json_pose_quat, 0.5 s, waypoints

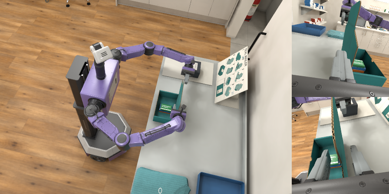R 601 -64 214, -1 87 -50, 100 1 0, 45. L 630 199 161, 0 -100 0, -100 0 0, 0. Base. Camera 466 -913 1630, -6 52 -85, 97 22 7
{"right": {"position": [0.601, -0.064, 0.214], "rotation": [0.356, -0.608, -0.617, -0.351], "gripper": 0.045}, "left": {"position": [0.630, 0.199, 0.161], "rotation": [0.499, 0.503, -0.499, 0.499], "gripper": 0.000}, "base": [0.000, 0.000, 0.000]}

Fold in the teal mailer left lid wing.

{"right": {"position": [0.600, -0.042, 0.201], "rotation": [0.354, -0.611, -0.614, -0.353], "gripper": 0.000}, "left": {"position": [0.625, 0.174, 0.158], "rotation": [0.500, 0.502, -0.500, 0.498]}, "base": [0.000, 0.000, 0.001]}
